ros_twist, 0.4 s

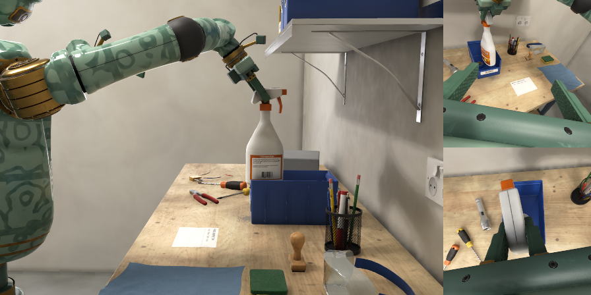R 666 -278 346, 48 -36 -80, -57 -82 2, 24. L 434 54 408, 24 -92 -32, -97 -23 -5, 110. Camera -305 -1157 392, 67 73 -14, 73 -68 0

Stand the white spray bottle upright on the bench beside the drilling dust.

right_twist: {linear: {x: -0.176, y: 0.139, z: -0.036}, angular: {x: 0.01, y: 0.01, z: 0.44}}
right_gripper: {position: 0.000}
left_twist: {linear: {x: 0.000, y: 0.000, z: 0.000}, angular: {x: 0.00, y: 0.00, z: 0.00}}
left_gripper: {position: 0.110}
